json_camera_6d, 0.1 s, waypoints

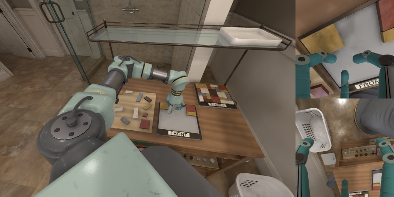R 431 299 247, 0 70 72, -68 -53 51, 142, tips 0 -82 147, 71 41 147, -71 41 147. L 159 72 723, 0 70 72, 100 2 -2, 39, tips 0 27 132, 24 -14 133, -24 -14 133. Base. Head 47 46. Camera 622, 0 -70 -72
{"right": {"position": [0.431, 0.299, 0.247], "rotation": [-0.734, 0.488, -0.473, -0.680, -0.526, 0.511], "gripper": 0.142, "thumb": [0.000, -0.082, 0.147], "index": [0.071, 0.041, 0.147], "middle": [-0.071, 0.041, 0.147]}, "left": {"position": [0.159, 0.072, 0.723], "rotation": [0.031, -0.717, 0.696, 1.000, 0.021, -0.023], "gripper": 0.039, "thumb": [0.000, 0.027, 0.132], "index": [0.024, -0.014, 0.133], "middle": [-0.024, -0.014, 0.133]}, "base": [0.000, 0.000, 0.000], "head": [0.824, 0.798]}

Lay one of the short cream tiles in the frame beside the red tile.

{"right": {"position": [0.431, 0.299, 0.247], "rotation": [-0.734, 0.488, -0.473, -0.679, -0.526, 0.511], "gripper": 0.142, "thumb": [0.000, -0.082, 0.147], "index": [0.071, 0.041, 0.147], "middle": [-0.071, 0.041, 0.147]}, "left": {"position": [0.024, 0.064, 0.732], "rotation": [-0.068, -0.711, 0.700, 0.998, -0.050, 0.046], "gripper": 0.038, "thumb": [0.000, 0.026, 0.132], "index": [0.024, -0.013, 0.133], "middle": [-0.024, -0.013, 0.133]}, "base": [0.000, 0.000, 0.000], "head": [0.820, 0.798]}
